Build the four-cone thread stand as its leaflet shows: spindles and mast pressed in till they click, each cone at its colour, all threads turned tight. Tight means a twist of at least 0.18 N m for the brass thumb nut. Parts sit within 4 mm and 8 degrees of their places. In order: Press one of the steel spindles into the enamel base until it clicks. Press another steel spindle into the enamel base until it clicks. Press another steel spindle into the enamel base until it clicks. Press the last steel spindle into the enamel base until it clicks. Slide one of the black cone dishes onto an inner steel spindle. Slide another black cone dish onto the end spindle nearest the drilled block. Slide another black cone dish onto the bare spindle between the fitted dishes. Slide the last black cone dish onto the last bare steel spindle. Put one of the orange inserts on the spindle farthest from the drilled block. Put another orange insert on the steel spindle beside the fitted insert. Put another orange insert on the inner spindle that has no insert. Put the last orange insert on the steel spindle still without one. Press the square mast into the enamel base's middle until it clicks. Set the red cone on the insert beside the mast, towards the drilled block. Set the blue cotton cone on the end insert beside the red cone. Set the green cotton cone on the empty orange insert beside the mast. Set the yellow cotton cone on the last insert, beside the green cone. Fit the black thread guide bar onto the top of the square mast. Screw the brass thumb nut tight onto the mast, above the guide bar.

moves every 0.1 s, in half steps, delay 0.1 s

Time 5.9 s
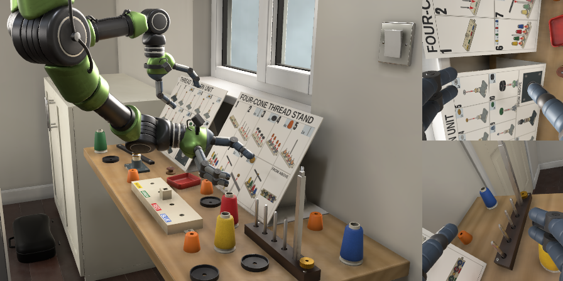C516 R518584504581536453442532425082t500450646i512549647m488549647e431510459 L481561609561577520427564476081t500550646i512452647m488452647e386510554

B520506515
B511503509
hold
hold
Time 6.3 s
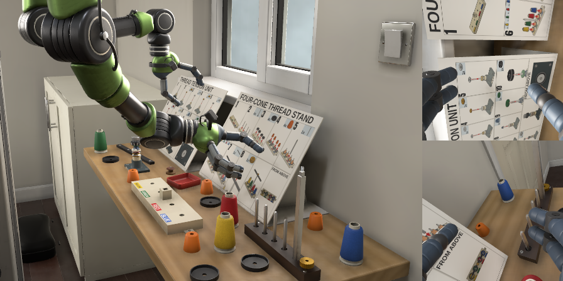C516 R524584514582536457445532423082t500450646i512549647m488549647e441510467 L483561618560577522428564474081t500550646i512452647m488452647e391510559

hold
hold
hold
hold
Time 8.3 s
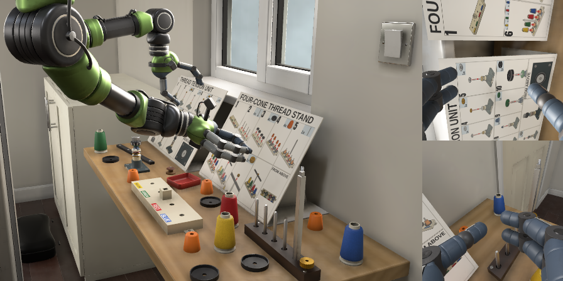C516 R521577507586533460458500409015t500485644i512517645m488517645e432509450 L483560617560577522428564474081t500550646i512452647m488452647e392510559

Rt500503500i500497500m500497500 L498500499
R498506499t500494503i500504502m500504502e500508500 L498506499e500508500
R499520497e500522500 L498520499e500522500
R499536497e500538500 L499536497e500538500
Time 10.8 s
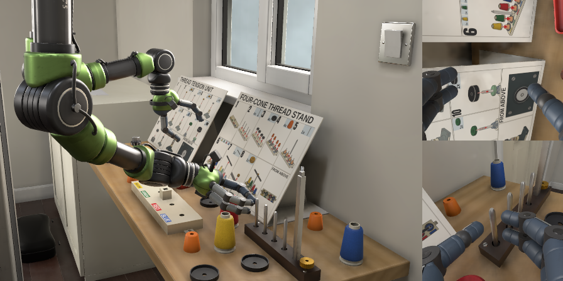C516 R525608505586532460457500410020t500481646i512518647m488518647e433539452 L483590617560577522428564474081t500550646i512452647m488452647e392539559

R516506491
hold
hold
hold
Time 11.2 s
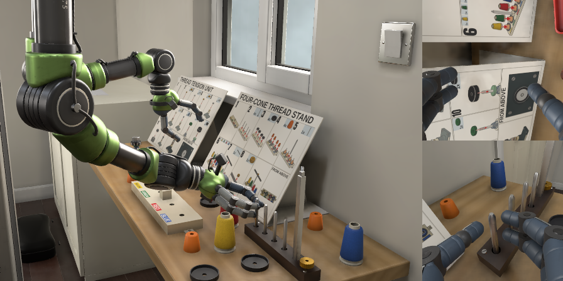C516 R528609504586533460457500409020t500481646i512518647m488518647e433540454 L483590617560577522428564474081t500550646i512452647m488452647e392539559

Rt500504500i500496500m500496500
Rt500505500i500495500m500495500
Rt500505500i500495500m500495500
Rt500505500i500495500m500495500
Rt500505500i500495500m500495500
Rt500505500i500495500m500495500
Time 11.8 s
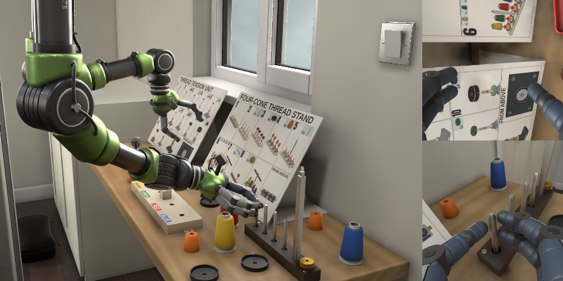C516 R528609504586533460457500410009t500487646i512513647m488513647e433540454 L483590617560577522428564474081t500550646i512452647m488452647e392539559

Rt500505500i500495500m500498500
Rt500503499i500498499m500497499
Rt500509496i500493497m500493497
Rt500514492i500489494m500488494
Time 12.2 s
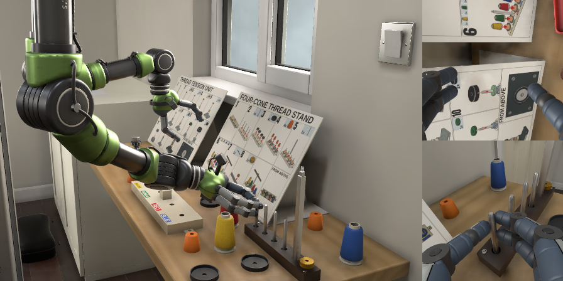C516 R528609504586533460457500410004t500489646i512510647m488511647e433540454 L483590617560577522428564474081t500550646i512452647m488452647e392539559

Rt500516491i500488494m500487494
Ri500487494m500487494
Rt500515493i500488495
hold
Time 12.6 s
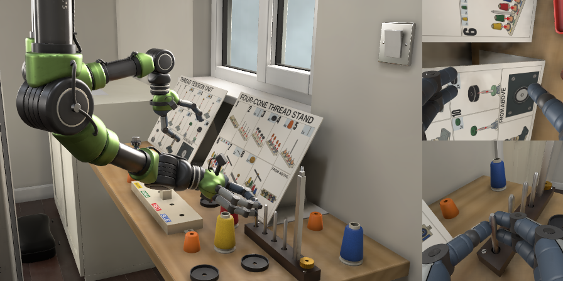C516 R528609504586533460457500410001t500491645i512509646m488510646e433540454 L483590617560577522428564474081t500550646i512452647m488452647e392539559

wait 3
R500498500
hold
hold
R500498500
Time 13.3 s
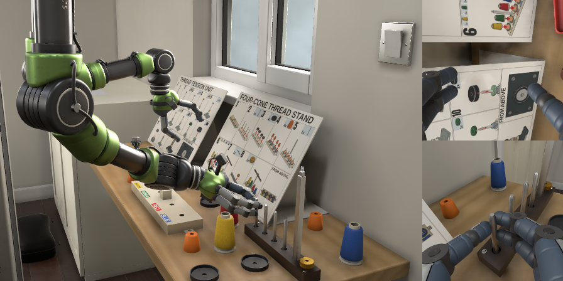C516 R528609504586533460457500410001t500491645i512509646m488510646e433540454 L483590617560577522428564474081t500550646i512452647m488452647e392539559

hold
hold
R498486499
R498472499
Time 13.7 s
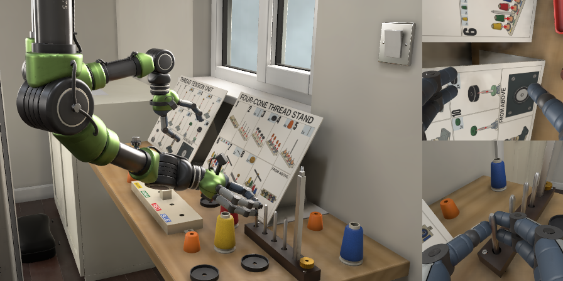C516 R528609504586533460457500410001t500491645i512509646m488510646e433540454 L483590617560577522428564474081t500550646i512452647m488452647e392539559

R498460499
R492452499
R469438498502502501500
R438424496
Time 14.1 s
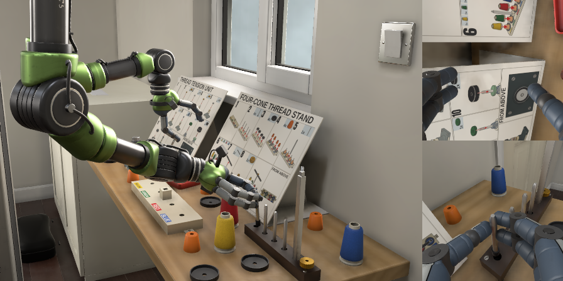C516 R528603504585533460457500410001t500491645i512509646m488510646e431539451 L483590617560577522428564474081t500550646i512452647m488452647e392539559

R402424490503506503500
R378436485505508504500
R372462492509512503500
R376490504512516502500
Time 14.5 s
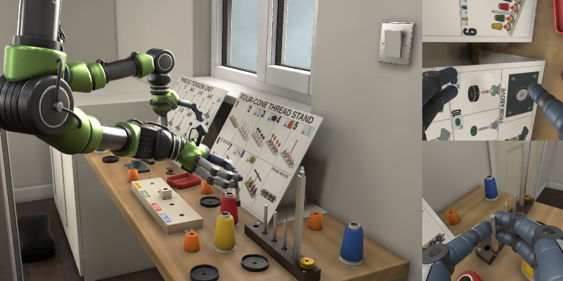C516 R513591503584535458455502411001t500491645i512509646m488510646e429536437 L483590617560576522428564474081t500550646i512452647m488452647e392539559

R381524531513518500500 L500500500
R387546556511518498500
R398552569510516495500
R416548564510514495500
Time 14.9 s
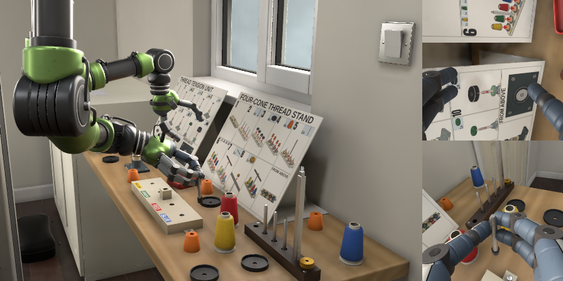C516 R491593507580539454447508415001t500491645i512509646m488510646e439537439 L483590617560577522428564474081t500550646i512452647m488452647e392539559

R449542544
R480536521504506499500
R496524505
hold
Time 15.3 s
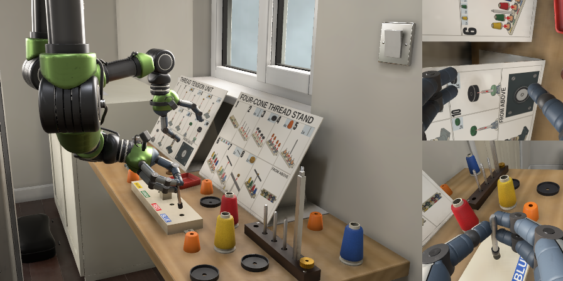C516 R481601516578539451443513419001t500491645i512509646m488510646e440540454 L483590617560577522428564474081t500550646i512452647m488452647e392539559

hold
hold
hold
hold
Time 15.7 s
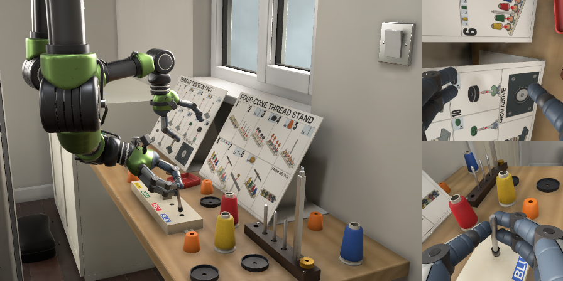C516 R481602516577539451442513419001t500491645i512509646m488510646e439540456 L483590617560577522428564474081t500550646i512452647m488452647e392539559

R499500497
R501502498
R501506496
R503510499t500513494i500487494m500486494
R503510499
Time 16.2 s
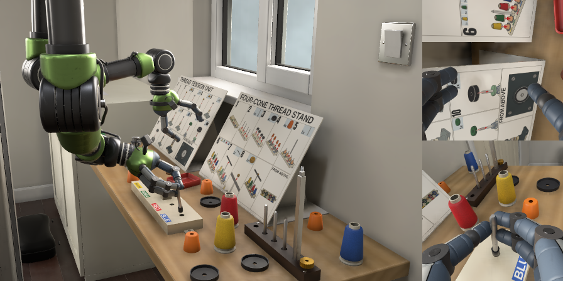C516 R481603516577539451442513419001t500491645i512509646m488510646e439540456 L483590617560577522428564474081t500550646i512452647m488452647e392539559

R503510499
R501510496
R502508501497500503500
R504506506490500509500
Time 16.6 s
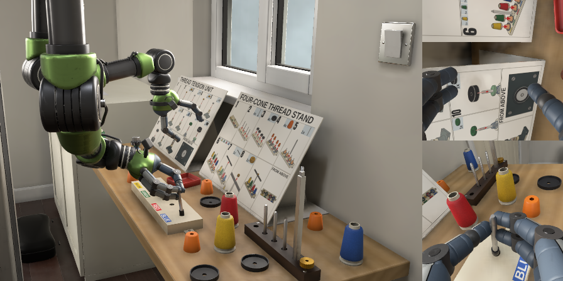C516 R482605516577539450442513419001t500491645i512509646m488510646e439540457 L483590617560577522428564474081t500550646i512452647m488452647e392539559

R505502510485500514500
R507502511485500514500
R507502511485500512500
R504502506491500507500
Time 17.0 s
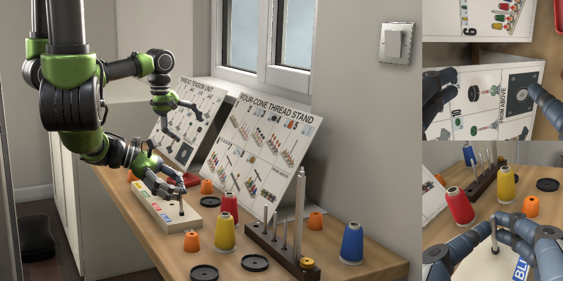C516 R483606517575541447441503419001t500491645i512509646m488510646e439540458 L483590617560577522428564474081t500550646i512452647m488452647e392539559

hold
hold
R499500497
R499508497t500520489i500482491m500480490
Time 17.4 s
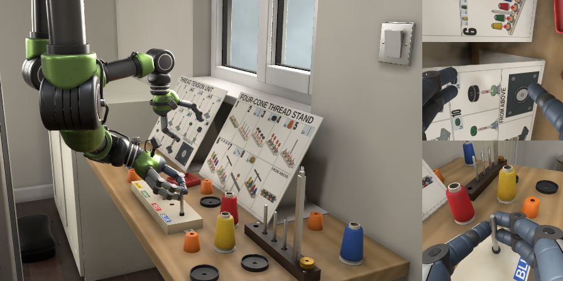C516 R483606518573541446441497419001t500491645i512509646m488510646e438540459 L483590617560577522428564474081t500550646i512452647m488452647e392539559

R499518497t500524486i500479489m500478488
R498522499m500477488
R500520500t500524486
hold
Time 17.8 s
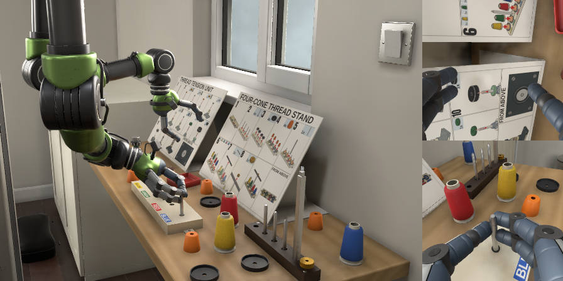C516 R483608518573541446441497419000t500492644i512508646m488510646e438540461 L483590617560576522428564474081t500550646i512452647m488452647e392539559

Rt500525485i500480490m500478490
hold
hold
Rt500513494i500489496m500488496
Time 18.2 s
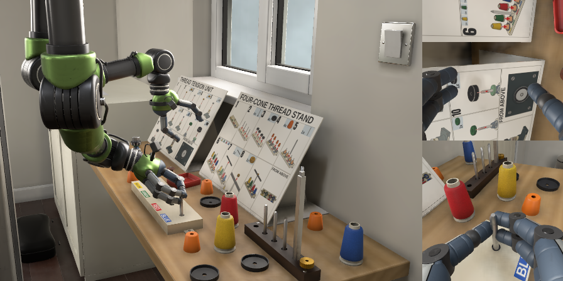C516 R483609518574540446442497419000t500493644i512508646m488510646e438540462 L483590617561576522428565474081t500550646i512452647m488452647e392539559

R501508496t500499500i500499500m500499500
R501506496t500498500i500501500m500501500
R501502496t500497500i500502499m500502499
R501496498500500500500t500497500i500503499m500503500
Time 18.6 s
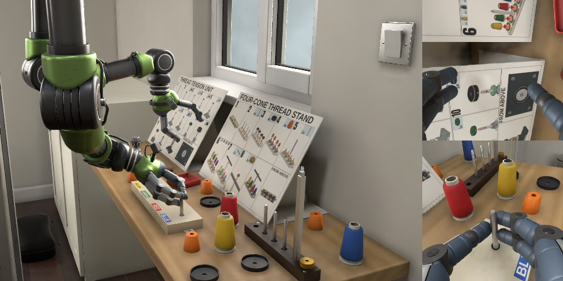C516 R483609518573541446442497419004t500490644i512511647m488512647e438540461 L483590617560576522428564474081t500550646i512452647m488452647e392540559

R496492501t500494500i500505499m500505500
R484486509t500494501i500506500m500505500
R470480519t500494501i500505500m500504500
R464468524500502500500
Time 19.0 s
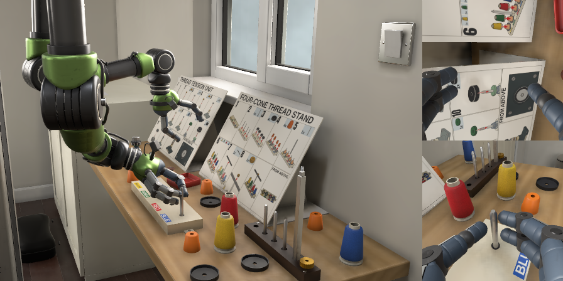C516 R482608519573541446442497419015t500484644i512516646m488517646e438540461 L483590617560577522428564474081t500550646i512452647m488452647e392540559

R469454517500508500500
R492430497501512498500
R521410476499516497500
R556404454499520497500
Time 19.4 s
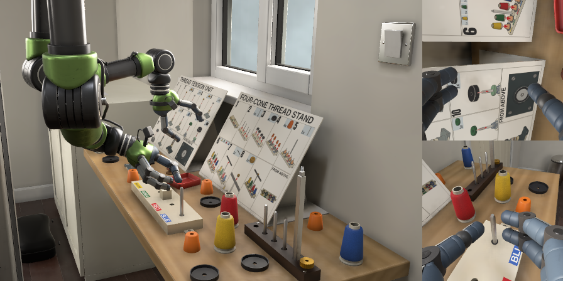C516 R478598521571541443438498422019t500482645i512518646m488518646e438540462 L483590617560577522428564474081t500550646i512452647m488452647e392539559

R582410439499522496500
R604430430498524495500
R618450428498522495500
R626476429496522494500
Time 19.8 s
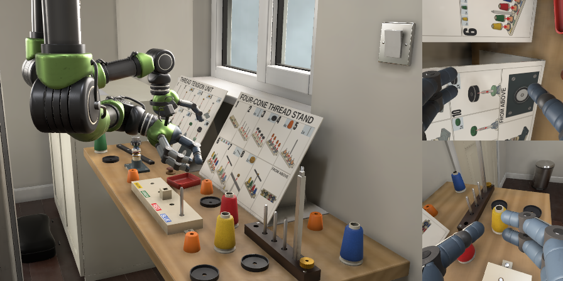C516 R493584510563540433427498431019t500482645i512518646m488518646e438540453 L483590617561576522428564474081t500550646i512452647m488452647e392539559

R630500431496522494500
R630526435496522494500
R626550442496522494500
R615574449496522494500
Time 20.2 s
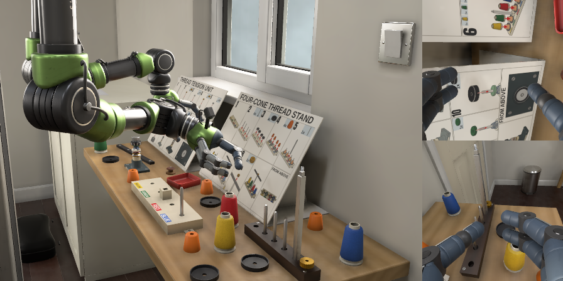C516 R516584498553537423418498443019t500482645i512518646m488518646e435540455 L483590617560576522428564474081t500550646i512452647m488452647e392539559

R602592455498522495500
R581594460498518495500
R561584464499516497500
R540562463499510497500
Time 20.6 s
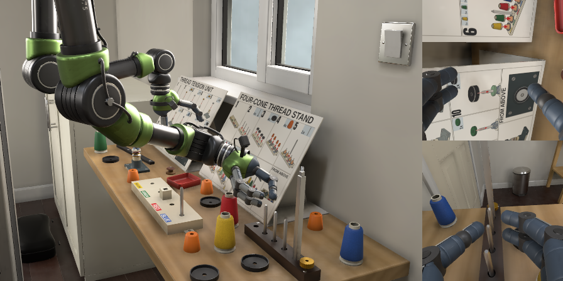C516 R533600490543533416411500454019t500482645i512518646m488518646e444540469 L483590617560577522428564474081t500550646i512452647m488452647e392539559

R526540462
R514520471
R505508485502500501500
hold
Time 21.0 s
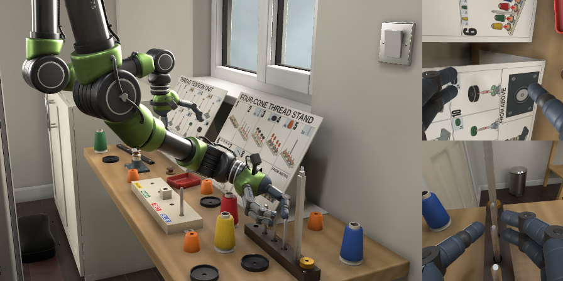C516 R538607485540532414409500458019t500482645i512518646m488518646e451538475 L483590617560577522428564474081t500550646i512452647m488452647e392539559

hold
hold
R505502487
R509506474
R512510466
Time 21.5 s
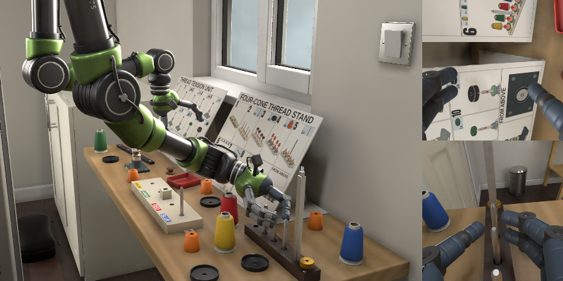C516 R539607483540533414409500458019t500482645i512518646m488518646e451538474 L483590617560577522428564474081t500550646i512452647m488452647e392539559

R511510468
R508508475
R506504483
R503502491
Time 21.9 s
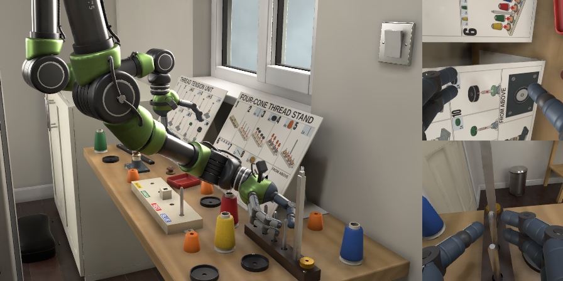C516 R541609478540533414409500458019t500482645i512518646m488518646e451539473 L483590617560577522428564474081t500550646i512452647m488452647e392539559

hold
hold
Rt500503500i500497500m500496500
Rt500504500i500496500
Ri500496500m500496500
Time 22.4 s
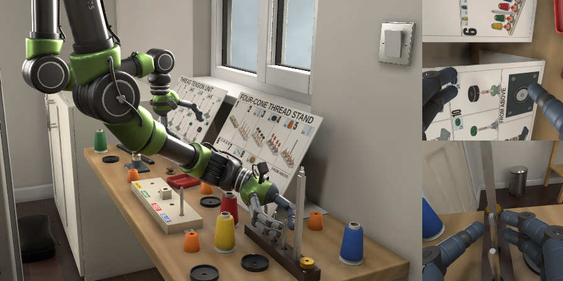C516 R541609477540533414409500458017t500483645i512517646m488516646e451539473 L483590617560577522428564474081t500550646i512452647m488452647e392539559

Rt500504500i500496500m500495500
Rt500504500i500496500
Rt500504500i500496500m500495500
Rt500504500i500496500m500495500
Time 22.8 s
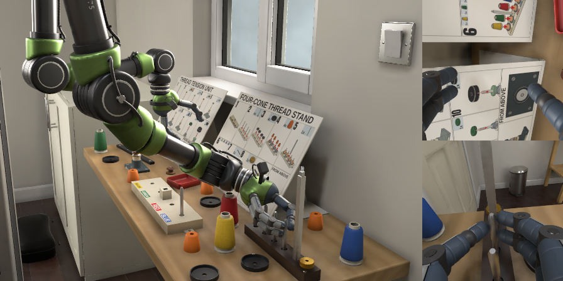C516 R541609477540533414409500458007t500488645i512512646m488512647e451539473 L483590617560577522428564474081t500550646i512452647m488452647e392539559

Rt500499500i500496500m500499500
Ri500498500m500501500
Rt500506498i500497499m500495498
Rt500513495i500493497m500490496
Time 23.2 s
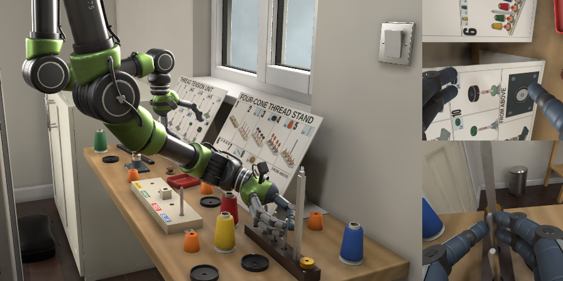C516 R541609477540533414409500458006t500487645i512510647m488511647e451539473 L483590617560577522428564474081t500550646i512452647m488452647e392539559

Rt500517492i500489495m500487494
Rt500515493
Ri500488494m500487494
Rm500487495
